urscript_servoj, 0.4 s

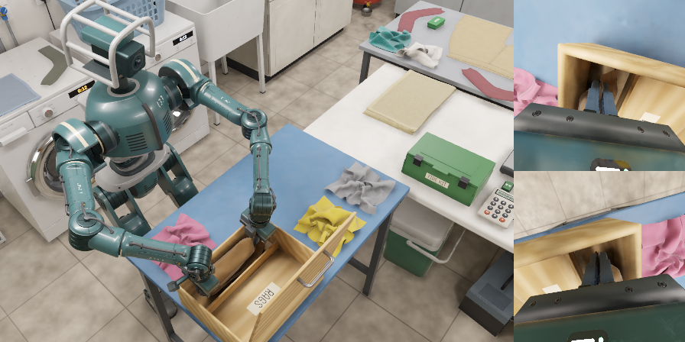R joints 89 31 -107 70 102 -80 -52, 528 -211 867, -17 2 -99, -99 3 17, 5. L joints 82 6 -97 55 96 -85 -43, 530 34 865, -17 0 -98, 98 -1 -17, 4. Torso joints 397. Base. Camera 1142 -591 2084, -48 51 -72, 75 66 -4
servoj([1.5463, 0.5493, -1.8718, 1.2207, 1.7793, -1.3935, -0.9102]) # right
rq_move(244) # right
servoj([1.4366, 0.1104, -1.6991, 0.9522, 1.6787, -1.4907, -0.7497]) # left
rq_move(245) # left
set_torso([0.397])
set_base([0.000, 0.000, 0.0000])

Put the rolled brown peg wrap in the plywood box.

servoj([1.5257, 0.5368, -1.8730, 1.2005, 1.7711, -1.3833, -0.9162]) # right
rq_move(255) # right
servoj([1.4171, 0.0971, -1.6998, 0.9199, 1.6729, -1.4828, -0.7681]) # left
rq_move(255) # left
